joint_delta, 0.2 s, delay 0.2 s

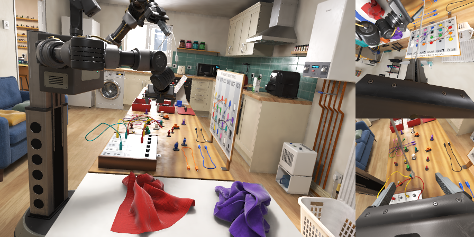R joints 93 45 -93 95 -49 40 55, 538 -156 1017, -14 78 -61, 98 17 0, 104. L joints 139 -2 -89 80 -71 10 153, 538 -110 1333, 61 -35 -71, 50 86 1, 3. Torso joints 704. Base. Camera 716 -1257 1215, -8 97 -23, 99 10 10

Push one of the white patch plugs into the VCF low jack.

R487479516519511468532500 L500501500500500500500497
